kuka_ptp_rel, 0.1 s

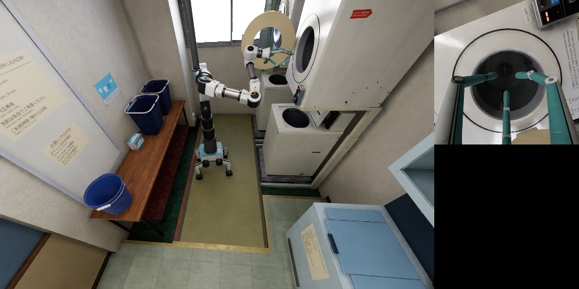R joints 79 31 -60 124 3 -107 -64, 667 -167 1499, 96 -25 -9, 14 76 -63, 50, tips 0 -32 200, 27 15 199, -27 15 200. Torso joints 478. Base. Camera 32 -1374 1950, 3 68 -73, 99 -10 -6

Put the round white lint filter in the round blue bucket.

PTP_REL {A1 0.03, A2 0.05, A3 0.07, A4 0.29, A5 0.02, A6 -0.23, A7 -0.02}
GRIP(50.4)
SET_base({forward 28.0, left 5.8, turn_left 0.00})
